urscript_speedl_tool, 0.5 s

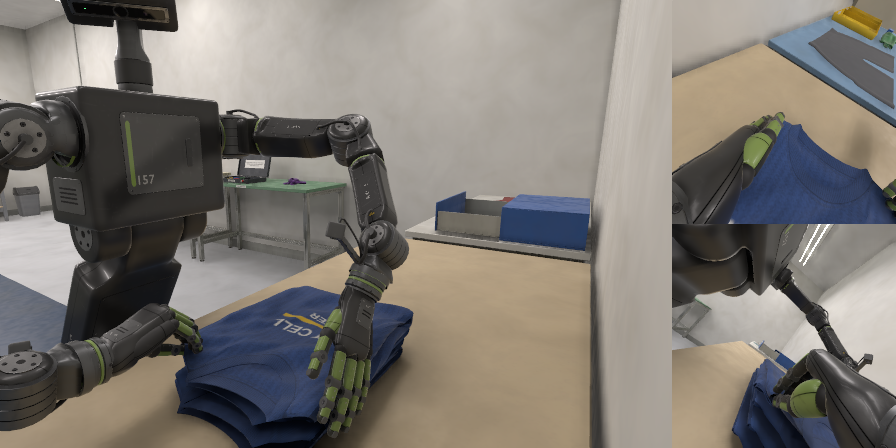R -246 316 566, 40 67 63, 37 -75 56, 0, tips 15 39 126, 22 52 126, 4 49 126, -13 47 122, -28 49 110. L -51 323 515, -74 67 8, -24 -38 89, 30, tips 55 -104 75, 27 -144 97, 5 -154 102, -17 -145 97, -40 -123 85. Base. Camera 1202, 0 21 98, 100 0 0

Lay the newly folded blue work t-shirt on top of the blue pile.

speedl(in_tool([-0.001, 0.003, 0.004, 0.00, 0.00, 0.00]), a=5) # right
rq_move(255) # right
set_thumb([0.004, 0.027, -0.013]) # right
set_index([-0.003, -0.015, -0.006]) # right
set_middle([0.002, -0.011, -0.006]) # right
set_ring([0.000, 0.000, 0.000]) # right
set_little([0.000, 0.000, 0.000]) # right
speedl(in_tool([0.000, 0.000, 0.000, 0.00, 0.00, 0.00]), a=5) # left
rq_move(176) # left
set_thumb([0.000, 0.000, 0.000]) # left
set_index([0.000, 0.000, 0.000]) # left
set_middle([0.000, 0.000, 0.000]) # left
set_ring([0.000, 0.000, 0.000]) # left
set_little([0.000, 0.000, 0.000]) # left
set_base([0.000, 0.000, 0.000])
